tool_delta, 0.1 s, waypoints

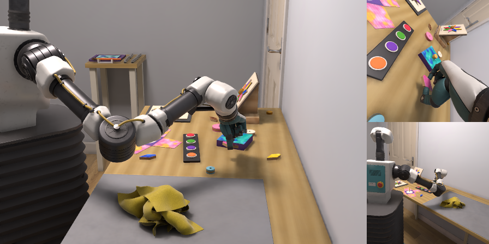R 149 530 1252, 21 98 -4, 18 0 98, 12, tips 18 26 106, 18 61 107, 6 44 66, -10 42 59, -22 41 54. Base. Camera 568, 0 33 94, 100 1 0

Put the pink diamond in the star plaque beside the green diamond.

R501502496503502519498t500501499i500497499m500500500r500500500l501501499
